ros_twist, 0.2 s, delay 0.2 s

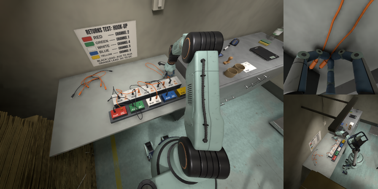R 543 -219 859, 0 0 -100, 35 -94 1, 6, tips 0 -12 133, 9 5 133, -9 6 133. Base. Camera 38 189 1503, 51 -17 -85, -31 -95 0

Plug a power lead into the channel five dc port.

twist: {linear: {x: 0.000, y: 0.000, z: 0.000}, angular: {x: 0.00, y: 0.00, z: 0.00}}
gripper: {position: 0.001}
thumb: {thumb_x: 0.000, thumb_y: 0.000, thumb_z: 0.000}
index: {index_x: -0.014, index_y: -0.008, index_z: 0.001}
middle: {middle_x: 0.014, middle_y: -0.007, middle_z: 0.001}
cmd_vel: {linear: {x: 0.000, y: 0.000}, angular: {z: 0.00}}
